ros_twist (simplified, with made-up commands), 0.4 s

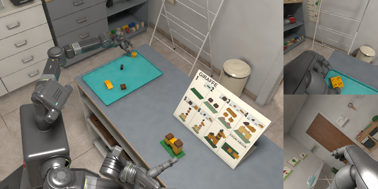R 451 -444 424, 99 -11 6, -12 -99 11, 96, tips 15 -12 123, 21 106 124, 4 106 125, -13 107 122, -28 104 102. L 648 620 59, 59 -34 -73, -50 -87 0, 29, tips 15 -17 124, 15 -77 125, 6 -43 74, -10 -40 66, -21 -39 60. Base. Camera 220 -716 1174, 24 62 -75, 94 -35 0

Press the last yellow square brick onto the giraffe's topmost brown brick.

right_twist: {linear: {x: 0.000, y: 0.000, z: 0.000}, angular: {x: 0.00, y: 0.00, z: 0.00}}
right_gripper: {position: 0.096}
right_thumb: {thumb_x: 0.000, thumb_y: 0.000, thumb_z: 0.000}
right_index: {index_x: 0.000, index_y: 0.000, index_z: 0.000}
right_middle: {middle_x: 0.000, middle_y: 0.000, middle_z: 0.000}
right_ring: {ring_x: 0.000, ring_y: 0.000, ring_z: 0.000}
right_little: {little_x: 0.000, little_y: 0.000, little_z: 0.000}
left_twist: {linear: {x: 0.000, y: -0.007, z: 0.001}, angular: {x: 0.00, y: 0.00, z: 0.00}}
left_gripper: {position: 0.028}
left_thumb: {thumb_x: 0.000, thumb_y: 0.000, thumb_z: 0.000}
left_index: {index_x: 0.000, index_y: 0.000, index_z: 0.000}
left_middle: {middle_x: 0.000, middle_y: 0.000, middle_z: 0.000}
left_ring: {ring_x: 0.000, ring_y: 0.000, ring_z: 0.000}
left_little: {little_x: 0.000, little_y: 0.000, little_z: 0.000}
cmd_vel: {linear: {x: 0.000, y: 0.000}, angular: {z: 0.000}}
